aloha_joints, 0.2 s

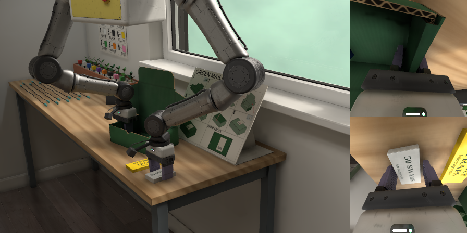R joints 7 44 -112 107 -9 -63 119, -34 -213 798, 0 0 -100, 16 99 0, 62. L joints -34 6 -15 106 -4 -72 17, 142 173 806, 0 0 -100, 1 100 0, 26. Torso joints 577. Base. Camera -933 -1156 1421, 68 66 -31, 69 -73 -3
[-0.595, 0.098, -0.265, 1.855, -0.075, -1.254, 0.288, 0.28, 0.123, 0.761, -1.951, 1.860, -0.157, -1.108, 2.076, 0.66, 0.577, 0.000, 0.000, 0.000]

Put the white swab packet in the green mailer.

[-0.595, 0.098, -0.265, 1.853, -0.074, -1.252, 0.288, 0.28, 0.123, 0.756, -1.952, 1.847, -0.157, -1.100, 2.079, 0.47, 0.577, 0.000, 0.000, 0.000]
